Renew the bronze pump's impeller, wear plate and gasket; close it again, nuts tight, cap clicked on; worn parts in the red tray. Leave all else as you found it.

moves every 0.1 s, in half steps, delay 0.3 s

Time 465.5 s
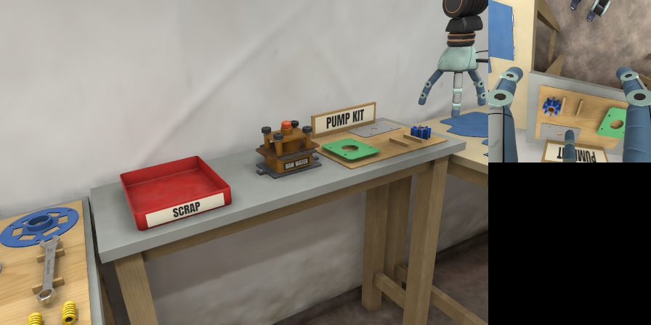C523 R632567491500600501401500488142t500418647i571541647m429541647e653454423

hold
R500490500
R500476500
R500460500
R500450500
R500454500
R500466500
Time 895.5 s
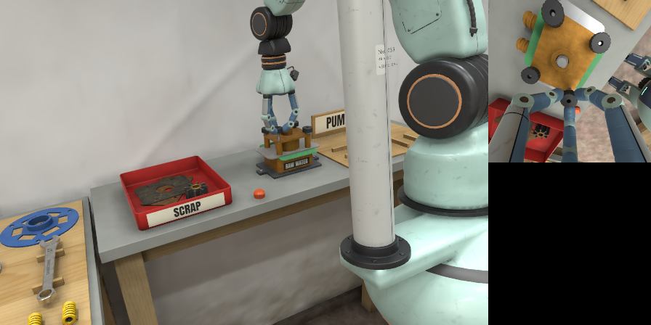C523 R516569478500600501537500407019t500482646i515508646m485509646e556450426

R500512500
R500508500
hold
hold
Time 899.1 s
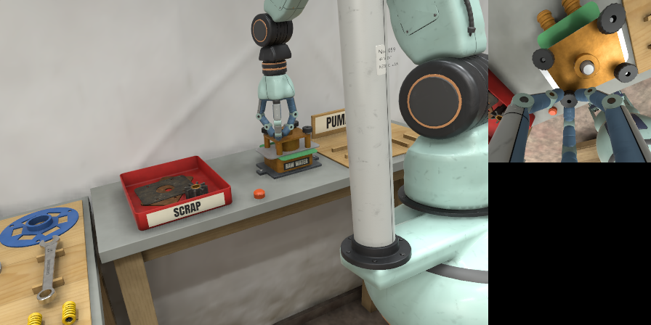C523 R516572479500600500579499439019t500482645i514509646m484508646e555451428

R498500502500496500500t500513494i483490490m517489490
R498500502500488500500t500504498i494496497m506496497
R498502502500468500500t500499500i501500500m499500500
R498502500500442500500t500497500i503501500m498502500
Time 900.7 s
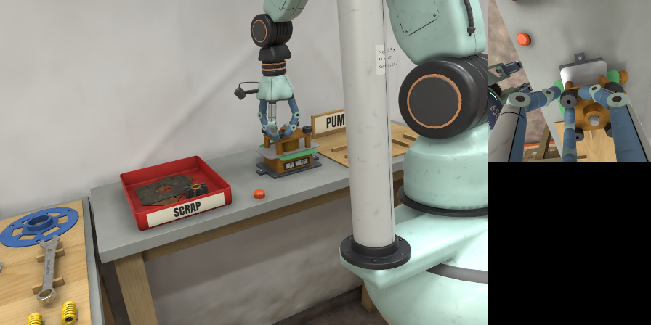C523 R515572479500600501518499598032t500476646i520512646m479512647e555451428

R500500500500382502500
R500500500500380502500
R500500500500380500500
R500500500500380500500
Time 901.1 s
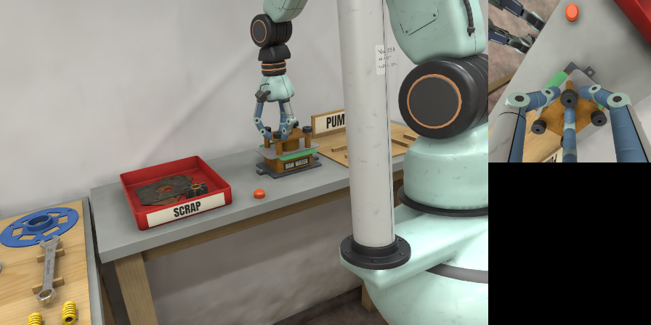C523 R516572479500600500435500576032t500476646i521512646m479512647e555451428

R500500500498382500500
R500500500498380502500
R500500500500380502500
R500500500500382502500
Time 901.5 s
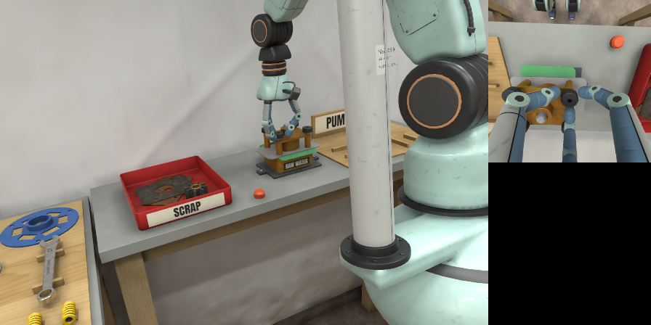C523 R516572479500600500400500496032t500476646i521512646m479512647e555451428

R500500500500380500500
R500500500500382500500
R500500500500380502500
R500500500500386502500
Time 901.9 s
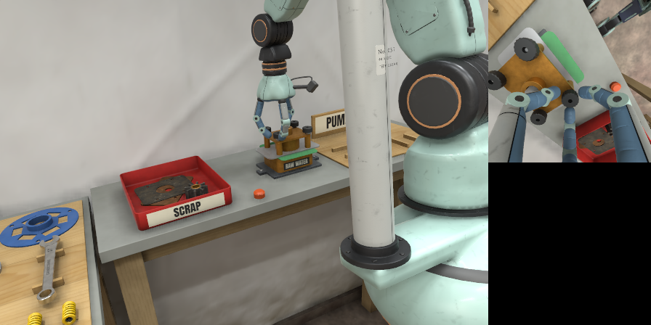C523 R516572479500600500440499420032t500476646i521512646m479512647e555451428

R500500500500410502500
R500500500500440500500
R500500500500470500500
hold
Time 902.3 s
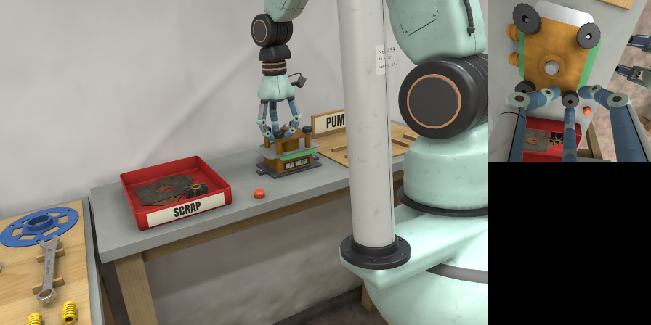C523 R516572479500600500521500402032t500476646i521512646m479512647e555451428

hold
R500500500500502500500t500504500i497498500m504497500
R500500500500506500500
R500500500500522500500t500504500m504497500
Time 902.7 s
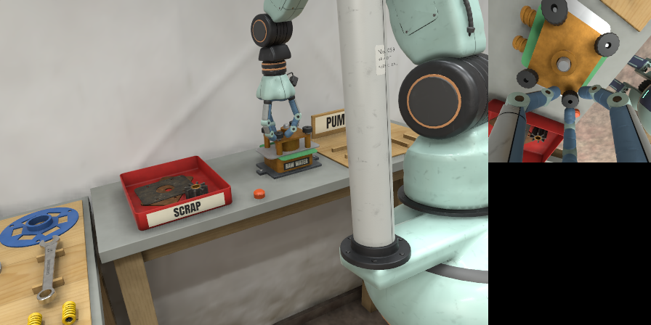C523 R516572479500600500540500408032t500476646i521512646m479512647e555451428

R500500500500544500500t500504500i497498500m505498500
R500500500502576500500t500504501i497498501m501500500
R500500500502604498500t500504500i500501500
R500500500500618498500t500505497i491497496m509493495
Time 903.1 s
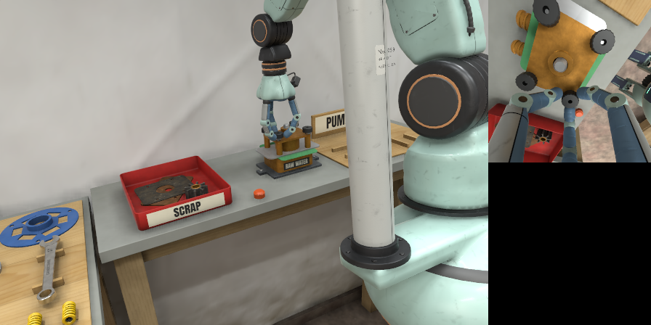C523 R516572479500600499529500404025t500480646i518510646m482510647e555451428

R500500500500618500500t500512493i482491490m518488489
R500500500500618500500t500517490i475487484m524485484
R500498500500620498500i476488485m522486485
R500498500500620498500m522487486
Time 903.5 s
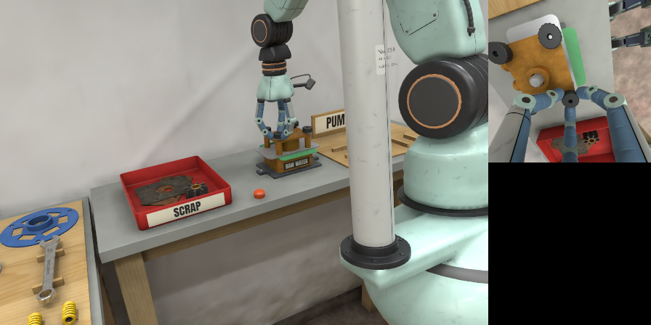C523 R516572479500600500454500411021t500482646i518509646m484510646e555451428

R498498500500622500500
R498498500500618500500
R500498500500620500500t500517491
R498498500500620498500
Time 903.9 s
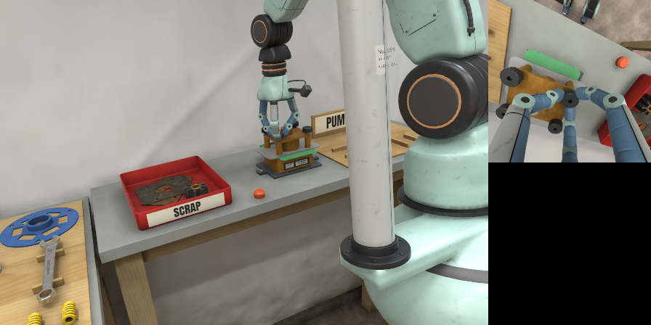C523 R516572479500600500402500481019t500483646i517508646m486509646e555451428

R498498500500618498500
R498498500500620500500
R498498500502620500500
R498498502500620498500
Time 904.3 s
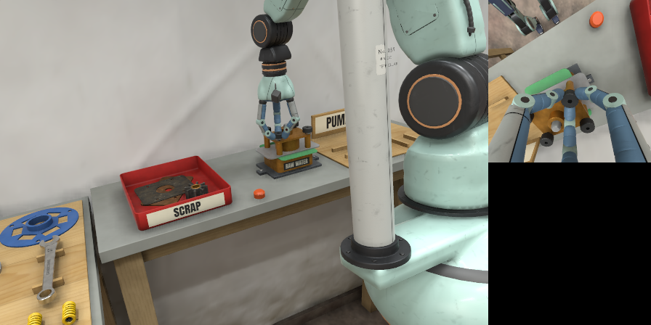C523 R516573479501600500424500565019t500483646i516508645m485509646e555451428

R498498502500618500500
R498498502502622500500
R498498502502620498500
R498498502500620498500
